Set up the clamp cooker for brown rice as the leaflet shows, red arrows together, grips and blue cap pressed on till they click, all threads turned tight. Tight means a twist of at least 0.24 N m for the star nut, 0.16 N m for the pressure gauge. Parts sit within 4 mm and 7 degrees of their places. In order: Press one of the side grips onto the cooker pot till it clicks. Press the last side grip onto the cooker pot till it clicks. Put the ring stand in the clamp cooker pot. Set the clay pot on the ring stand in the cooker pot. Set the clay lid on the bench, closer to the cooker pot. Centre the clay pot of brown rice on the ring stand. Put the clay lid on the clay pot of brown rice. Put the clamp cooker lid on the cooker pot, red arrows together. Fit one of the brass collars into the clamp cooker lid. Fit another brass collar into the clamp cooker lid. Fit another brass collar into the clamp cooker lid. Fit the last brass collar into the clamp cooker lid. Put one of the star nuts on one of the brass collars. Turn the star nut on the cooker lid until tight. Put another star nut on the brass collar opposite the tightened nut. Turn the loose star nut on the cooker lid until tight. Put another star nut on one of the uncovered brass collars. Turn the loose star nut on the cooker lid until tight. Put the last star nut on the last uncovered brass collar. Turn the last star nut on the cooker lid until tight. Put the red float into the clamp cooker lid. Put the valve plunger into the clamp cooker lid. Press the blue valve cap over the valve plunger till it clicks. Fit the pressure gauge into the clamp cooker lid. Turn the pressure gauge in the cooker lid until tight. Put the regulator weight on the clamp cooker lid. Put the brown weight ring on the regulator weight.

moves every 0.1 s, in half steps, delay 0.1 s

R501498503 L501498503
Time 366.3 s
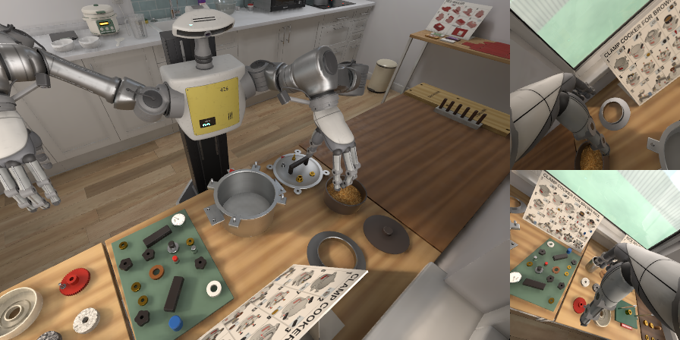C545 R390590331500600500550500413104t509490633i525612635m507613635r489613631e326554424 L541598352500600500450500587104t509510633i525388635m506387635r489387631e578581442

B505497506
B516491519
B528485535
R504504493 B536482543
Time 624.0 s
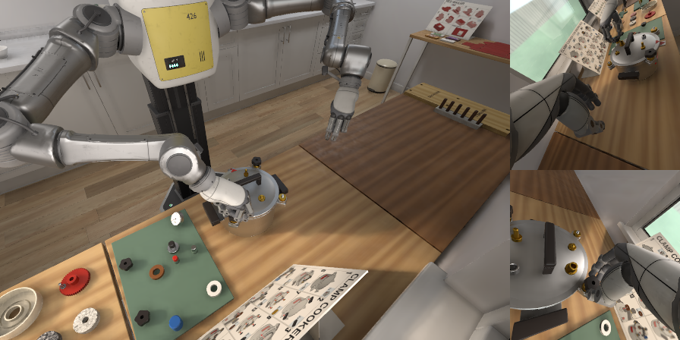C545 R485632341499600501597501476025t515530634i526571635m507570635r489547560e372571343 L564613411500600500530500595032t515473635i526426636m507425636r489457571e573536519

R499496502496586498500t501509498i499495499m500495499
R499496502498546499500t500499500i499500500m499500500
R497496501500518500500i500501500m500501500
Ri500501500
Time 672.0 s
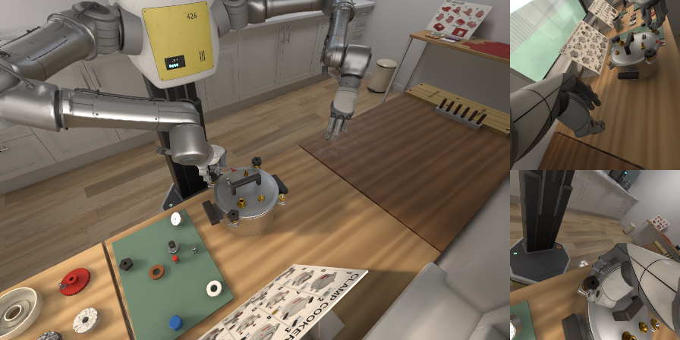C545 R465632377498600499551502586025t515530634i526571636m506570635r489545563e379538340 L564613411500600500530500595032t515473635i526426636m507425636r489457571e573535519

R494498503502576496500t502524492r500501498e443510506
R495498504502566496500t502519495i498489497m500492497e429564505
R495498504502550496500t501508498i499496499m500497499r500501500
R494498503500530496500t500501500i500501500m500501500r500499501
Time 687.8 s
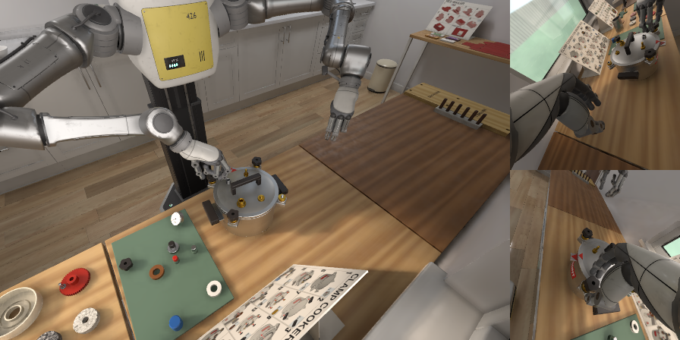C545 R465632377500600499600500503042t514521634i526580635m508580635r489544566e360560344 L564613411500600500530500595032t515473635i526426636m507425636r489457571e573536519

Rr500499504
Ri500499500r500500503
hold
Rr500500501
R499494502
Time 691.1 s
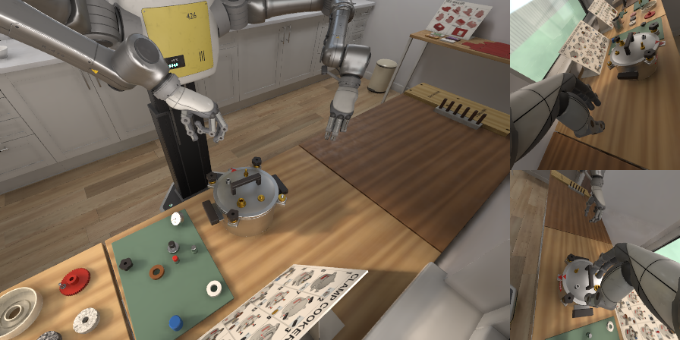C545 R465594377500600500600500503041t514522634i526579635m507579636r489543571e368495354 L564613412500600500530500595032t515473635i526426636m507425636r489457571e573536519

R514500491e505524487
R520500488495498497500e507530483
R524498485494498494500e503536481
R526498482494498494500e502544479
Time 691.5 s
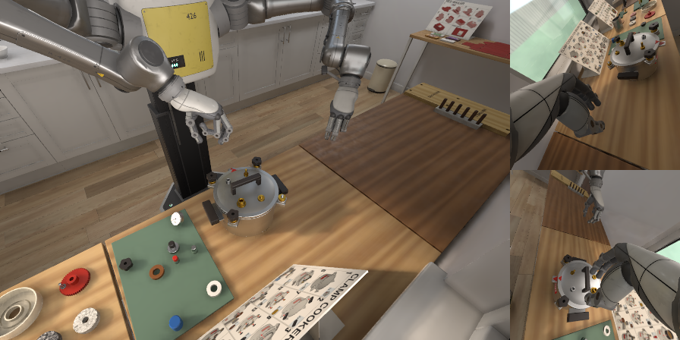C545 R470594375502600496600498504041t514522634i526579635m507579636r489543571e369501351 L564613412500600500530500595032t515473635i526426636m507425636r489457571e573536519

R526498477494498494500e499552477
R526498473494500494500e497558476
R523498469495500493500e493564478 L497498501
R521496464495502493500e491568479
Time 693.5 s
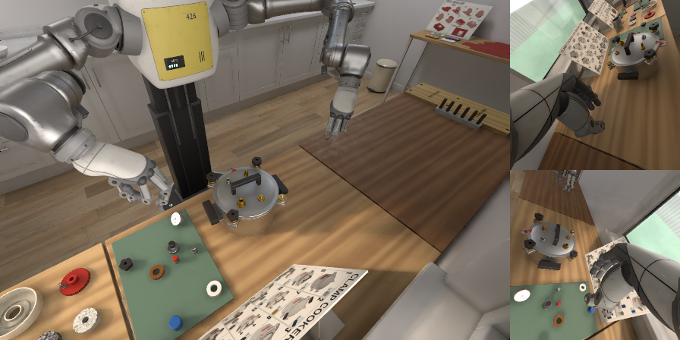C545 R436595324501600497600499497041t514522634i526579635m507579636r489543571e332565358 L563613411500600500530500595032t515473635i526426636m507425636r489457571e573536519

R408498481504496505500e463522530
R414496486e467514528
R423494491502496501500e470512527
R433492494502496501500e477510522
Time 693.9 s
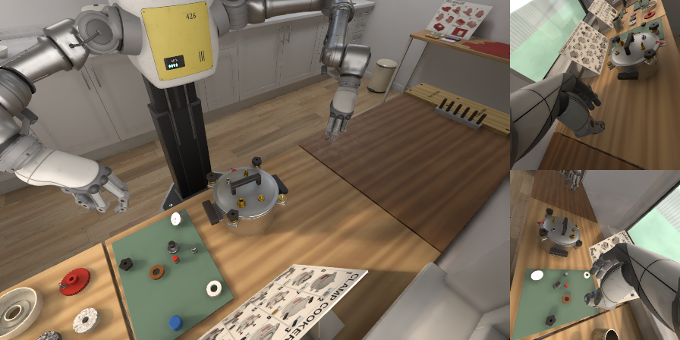C545 R420595321500600499600500499041t514522634i526579635m507579636r489543571e325568363 L563613411500600500530500595032t515473635i526426636m507425636r489457571e573536519

R445492498502496501500e482506517
R455492499e487500511
R468492501501498503500e492500507
R478494502
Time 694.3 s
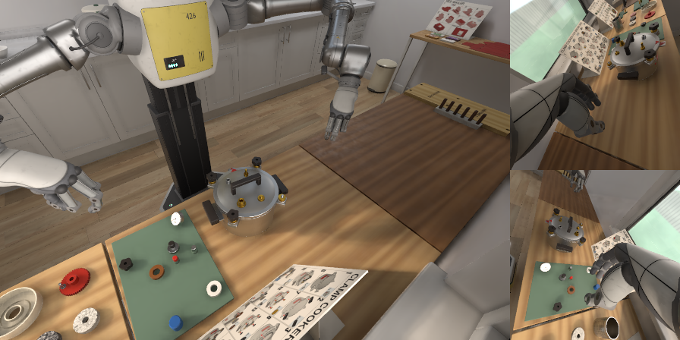C545 R408594320500600500600500502041t514522634i526579635m507579636r489543571e318569369 L563613411500600500530500595032t515473635i526426636m507425636r489457571e573536519

R490496502
R496498503
hold
hold
hold
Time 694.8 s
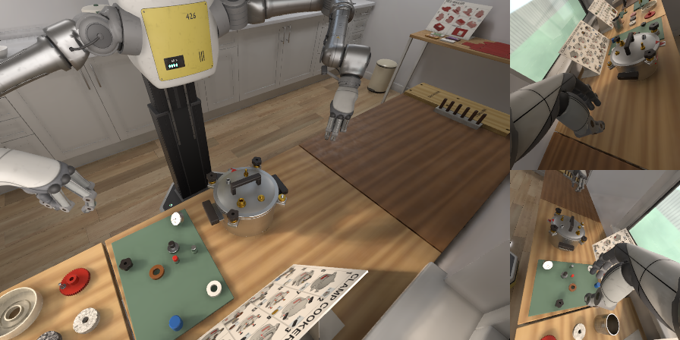C545 R407594320500600500600500502041t514522634i526579635m507579636r489543571e318569370 L563613411500600500530500595032t515473635i526426636m507425636r489457571e573536519

hold
hold
R501496503
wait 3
R499510502t500499500i500501500m500501500
R499526502
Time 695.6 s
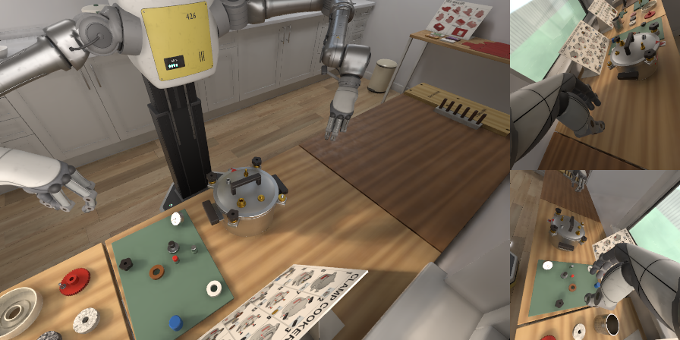C545 R407593320500600500600500502041t514522634i526579635m507579636r489543571e318569370 L563613411500600500530500595032t515473635i526426636m507425636r489457571e573536519

R501556503
R501580503
R498596504
R498602504
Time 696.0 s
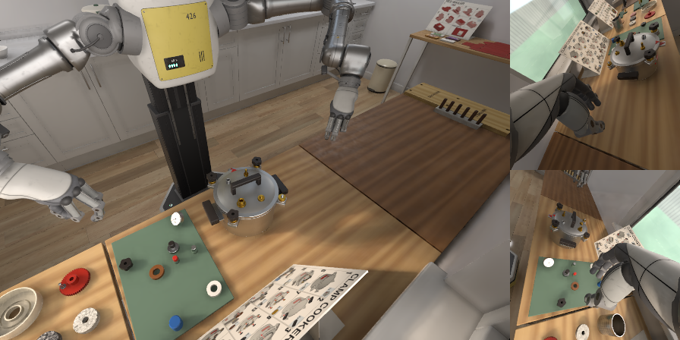C545 R407607320500600500600500502042t514521634i526580635m507580636r489543571e318577372 L563613411500600500530500595032t515473635i526426636m507425636r489457571e573536519

R498604504498498499500
R501602503
R501602503
R500602504
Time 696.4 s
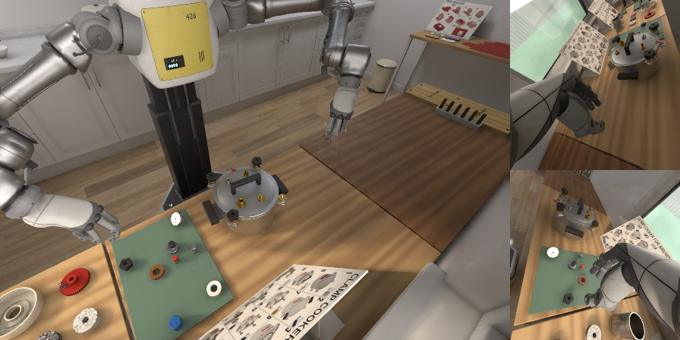C545 R407629320500600500600500503042t514521634i526580635m507580636r489543571e320588377 L563613411500600500530500595032t515473635i526426636m507425636r489457571e573536519

R498598504
R499590502
R499570502
R499548502
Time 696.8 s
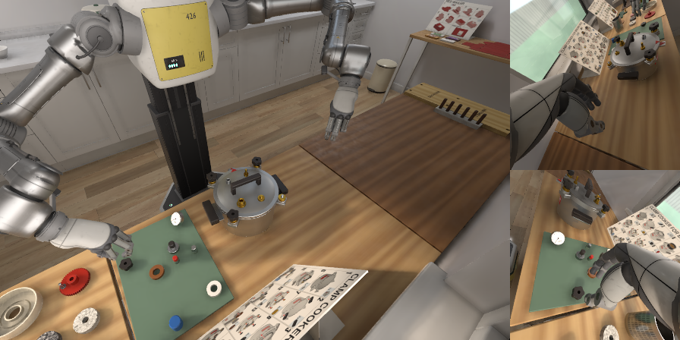C545 R407649320500600500600500503042t514521634i526580635m507580636r489543571e323597380 L563613411500600500530500595032t515473635i526426636m507425636r489457571e573536519

R498524504
hold
hold
hold
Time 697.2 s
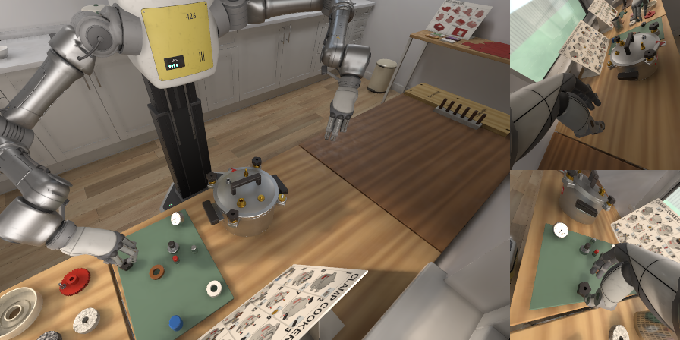C545 R407654320500600500600500503042t514521634i526580635m507580636r489543571e323598381 L563613411500600500530500595032t515473635i526426636m507425636r489457571e573536519

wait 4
L501500503
hold
L499498502
hold
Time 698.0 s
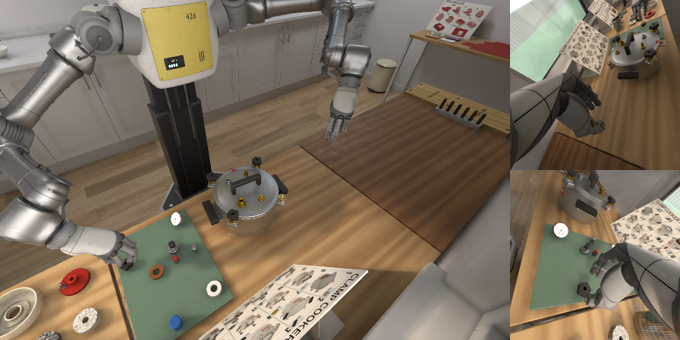C545 R407654320500600500600500503042t514521634i526580635m507580636r489543571e323598381 L564613411500600500530500595032t515473635i526426636m507425636r489457571e573536519

R501508503
R502528501501500498500
R502542501
R499546502
R498536504t500503500i500497500m500496499
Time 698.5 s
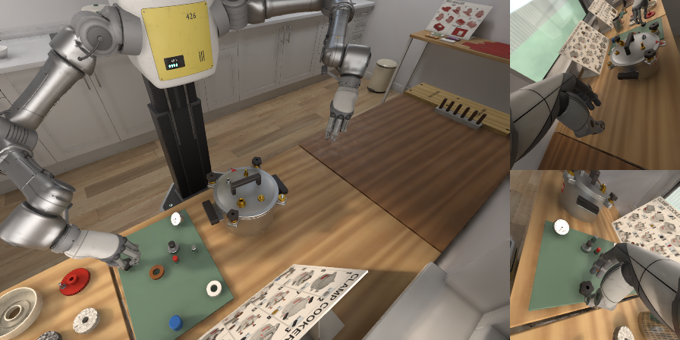C545 R407660320501600500600499503042t514521634i526580635m507580636r489543571e325602382 L564613411500600500530500595032t515473635i526426636m507425636r489457571e573536519

R499520502t501507500i500494500m500492499
R499506502t502510500i500491500m500490500
Rt502510500i500490500m500490500
Rt500505499i499498500m500499500
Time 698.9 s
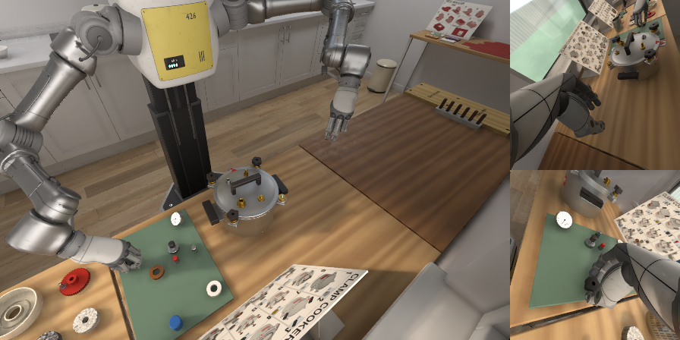C545 R407664320501600500600499503029t515527634i526573635m507573635r489543571e326603382 L564613411500600500530500595032t515473635i526426636m507425636r489457571e573536519

Rt501515496i499497499m499495497r500500497
Rt502524492i498493497m499491495
Rt502523493i499491497m499489495r500500497
R501496503t502523493i498487497m500486495r500500497
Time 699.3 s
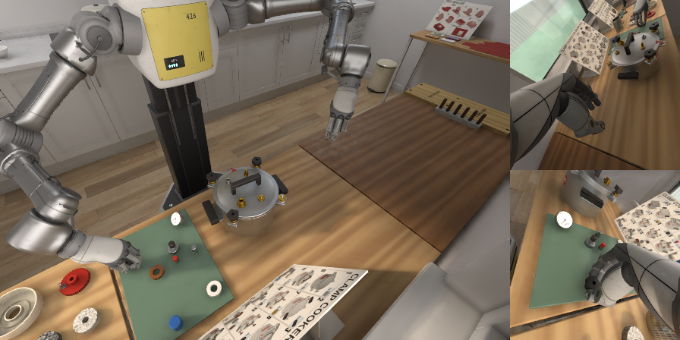C545 R407664320501600500600499503026t515530633i526572635m506573635r489543568e326603382 L564613411500600500530500595032t515473635i526426636m507425636r489457571e573536519

R505480503500498500500t501522493r500500497
R514462508500496500500t501523493r500500497
R541448517500490500500t501523492r500501497
R567444527500484500500t501524492i499489496r500501497
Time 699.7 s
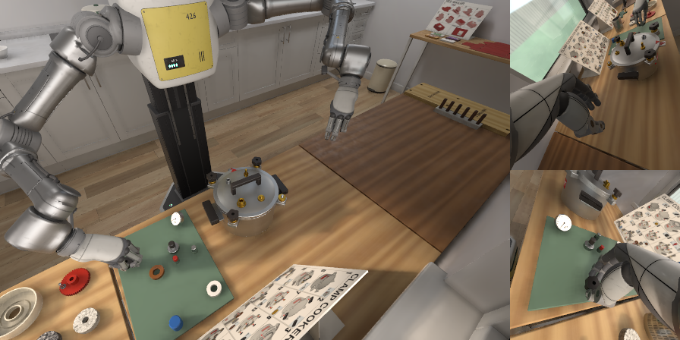C545 R409659321501600500600499505026t515530634i525571635m507572635r489543565e326601380 L564613411500600500530500595032t515473635i526426636m507425636r489457571e573536519

R585446532500480500500t500517496i499492498m499490497r500501497e547504464
R590448534500478500500t500516496i499493498
R592448535500478500500t500516496r500501498
R592446535500480500500t500518495i499492498
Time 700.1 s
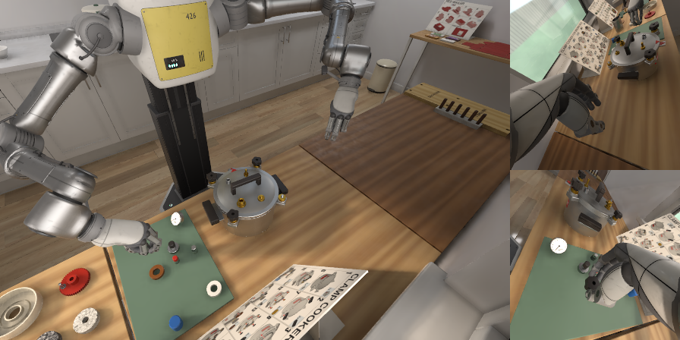C545 R427649327500600500598500520026t515529634i526571635m506572635r489545562e336601372 L564613411500600500530500595032t515473635i526426636m507425636r489457571e573536519

R592448535501478498500t501520494m500490496r500502499
R590448534501478498500t501521494i499491497m500489496
R589448536501478498500t500521494
R591448537500478500500t500521494
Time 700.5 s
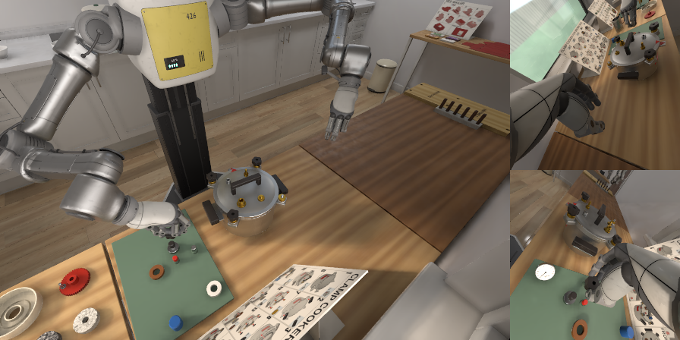C545 R446638334500600500594500535026t515529634i526571635m507572635r489547560e350601363 L564613411500600500530500595032t515473635i526426636m507425636r489457571e573536519

R591446537500478500500t500521494
R592448535501480498500t500521494
R592452535501480498500t500521494
R594458536501478498500t500522493m500488496
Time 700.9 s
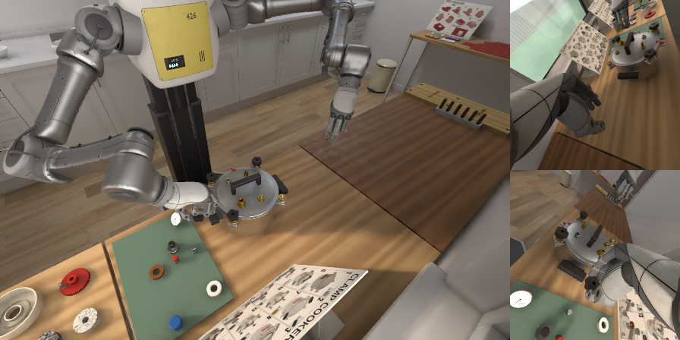C545 R466628341500600500587500549026t515529634i526571635m507572635r489547560e369598356 L564613411500600500530500595032t515473635i526426636m507425636r489457571e573536519

R597466538501478498500t500523492i498490497m500488495
R599478539500478500500t500524492m499487495e613492492
R601488540498478499500t500524492m499487495
R601496540499478497500t500524492
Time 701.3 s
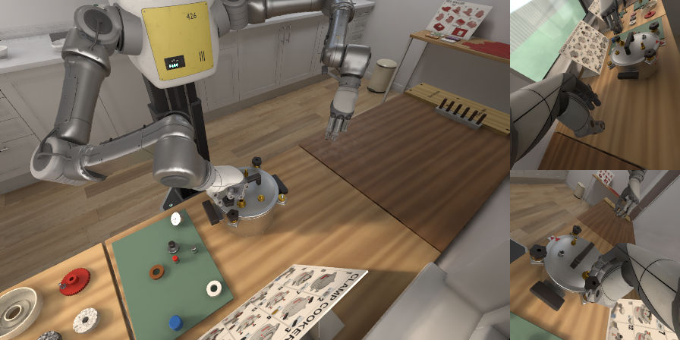C545 R487622349499600501578500562026t515530634i526571635m507572635r489547560e391596353 L564613411500600500530500595032t515473635i526426636m507425636r489457571e573536519

R599500539499478497500t500524492
R599502539499480497500t500524492 L497498501
R596500537498480499500t500524492
R589502534498482499500t500524492
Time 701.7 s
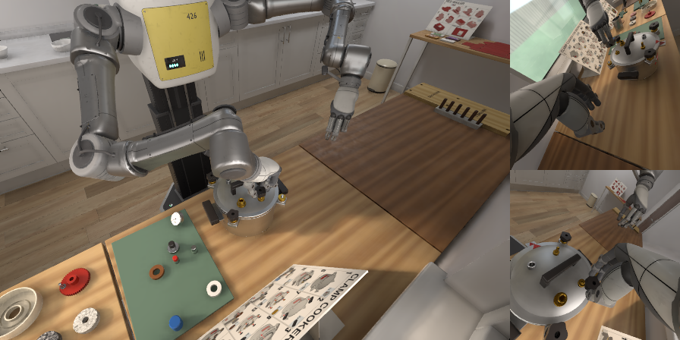C545 R508623357500600501568500574026t515530634i526571635m506572635r489547560e414591356 L564613411500600500530500595032t515473635i526426636m507425636r489457571e573536519

R564510525499486497500t500524492
R537516515499492497500t500524492
R511512506t500524492
Rt499524492
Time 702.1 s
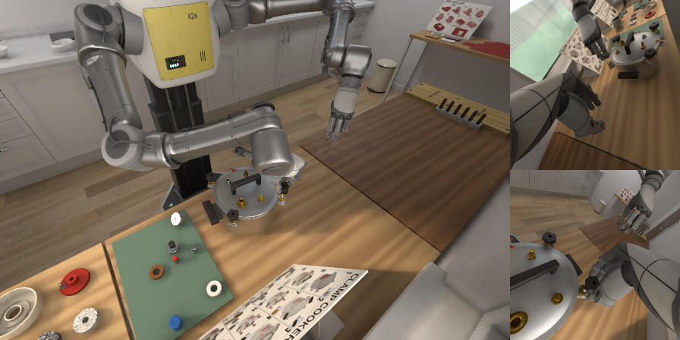C545 R521625361500600500561500580026t515530634i526571635m506572635r489547560e424589359 L564614411500600500530500595032t515473635i526426636m507425636r489457571e573536519

R496498500t499524492
Rt499524492
Rt499524492
Rt499524492
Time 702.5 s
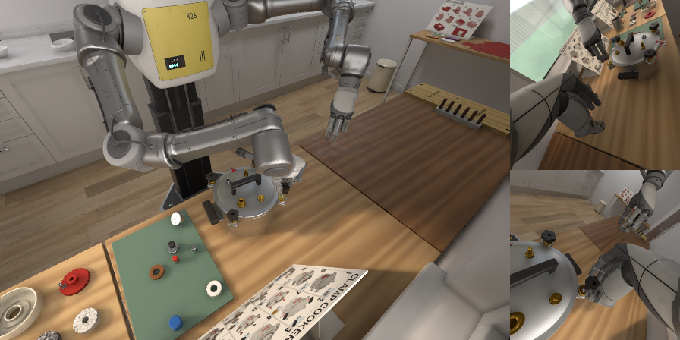C545 R521625361500600500561500579026t515530634i526571635m506572635r489547560e424589359 L564613411500600500530500595032t515473635i526426636m507425636r489457571e573536519

R496498500t499524492
R494498499t499524492
Rt499524492
Rt499524492
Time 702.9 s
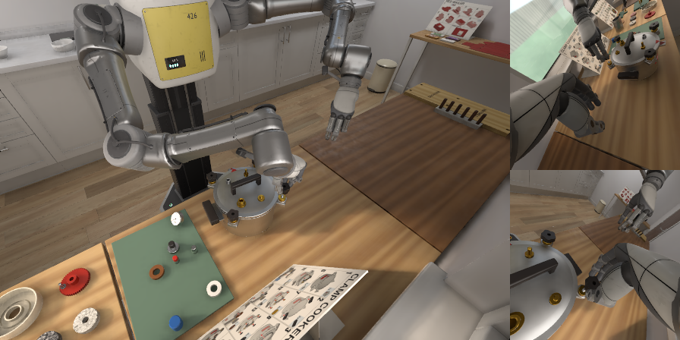C545 R520625361500600500561500579026t515530634i526571635m506572635r489547560e424589359 L564613411500600500530500595032t515473635i526426636m507425636r489457571e573536519

Rt498524492
Rt498524492
R498506499t498524492
R496520498t498524492
R496528498t498524492
R498528499t498524492
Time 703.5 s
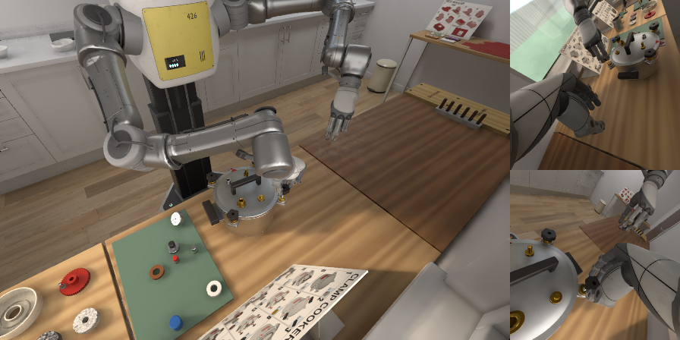C545 R520627360500600500561500579026t515530634i526571635m506572635r489547560e424590359 L564613411500600500530500595032t515473635i526426636m507425636r489457571e573536519

R497518501t498524492
Rt498524492
R497502501t498524492
Rt498524492
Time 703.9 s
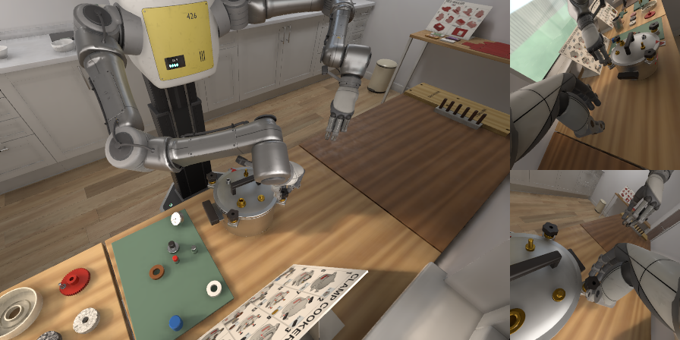C545 R520631360500600500561500579025t515529634i526571635m506571635r489547560e424592360 L564613411500600500530500595032t515473635i526426636m507425636r489457571e573536519

Rt498524492
R498502499500524500500t498526491i498490497m500487495
R498502499499570502500t498527491i498489497
R496502500500604500500t498527491
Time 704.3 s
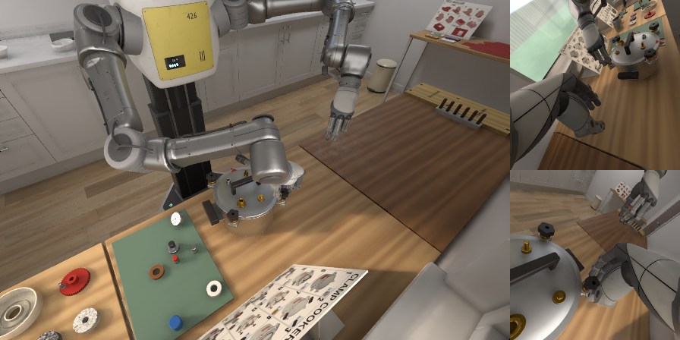C545 R520631360499600500577501564025t515529634i526571635m507571634r489547560e419596361 L564614411500600500530500595032t515473635i526426636m507425636r489457571e573536519

R496502500500616500500t498527491e451576533
R496502500500618500500t498527491
R497502501498618499500t497526491
R498502499498618499500t497526491
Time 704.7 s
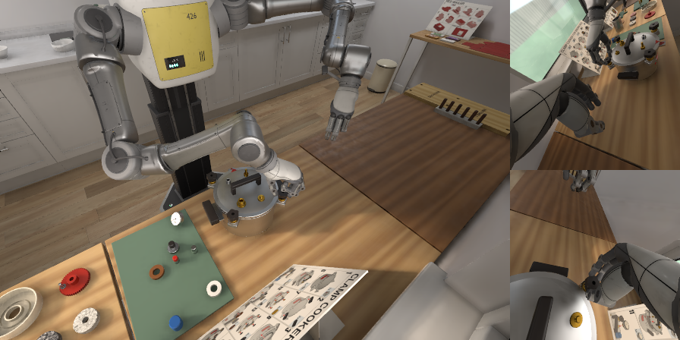C545 R520631360499600501600501498025t515530634i526571635m507571635r489547560e413607366 L564613412500600500530500595032t515473635i526426636m507425636r489457571e573536519

R497502501498618499500t497526491
R497502501497618501500t497527491e555512545
R497502501499618502500t497527491e560472507
R498502499497596501500t498514497i499494499m500493498e554456488
